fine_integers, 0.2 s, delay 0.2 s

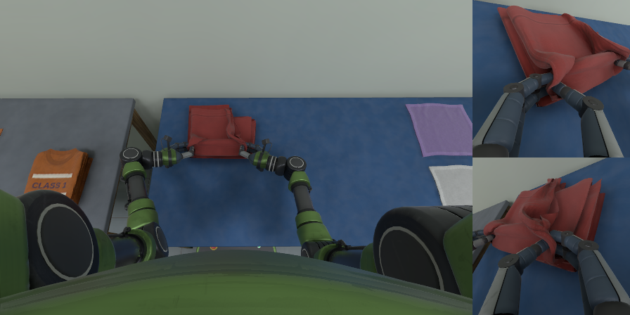R 515 -34 844, 69 54 -49, 35 -83 -43, 0, tips 0 -9 144, 12 6 147, -12 6 145. L 512 196 845, 62 -52 -59, -45 -85 27, 0, tips 0 8 143, 12 -5 146, -12 -7 147. Base. Head 0 66. Camera 91 0 1693, 40 0 -91, 0 -100 0
51465,-3426,84407,-23037,-1776,-11325,0,0,-890,14372,1152,560,14665,-1151,622,14526,51190,19586,84472,24165,-4297,10889,0,0,769,14343,1151,-495,14584,-1151,-679,14692,0,0,0,12,11529

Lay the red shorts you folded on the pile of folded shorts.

51127,-3468,84411,-22853,-2090,-12199,0,0,1652,12884,1151,-1789,13339,-1152,-1357,13466,50913,19728,84395,24039,-4547,12014,0,0,-1771,12797,1152,1541,13446,-1152,1685,13390,-11,-24,-1,-14,11536
